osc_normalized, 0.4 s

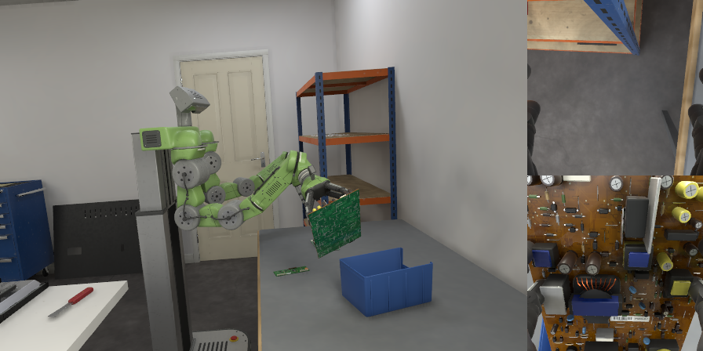R 549 -502 299, 33 -78 -54, -93 -18 -31, 126, tips 18 -70 148, 18 73 146, -18 68 146, -18 -65 147. L 589 471 154, 37 20 -91, 3 -98 -20, 126, tips 18 74 147, 18 -74 147, -18 -74 147, -18 74 147. Camera 339 -1460 555, 1 99 -14, 100 -2 -7

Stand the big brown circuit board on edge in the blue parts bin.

[0.521, -0.002, 0.241, -0.517, 0.148, -0.006, -0.78, 0.000, 0.000, 0.000, 0.000, 0.000, 0.000, 0.000, -0.006, 0.000, 0.000, 0.000, 0.000, 0.002, 0.002, -0.002, 0.000, 0.000, 0.000, -1.00, 0.000, 0.000, 0.000, 0.000, 0.000, 0.000, 0.000, 0.000, 0.000, 0.000, 0.000, 0.000]
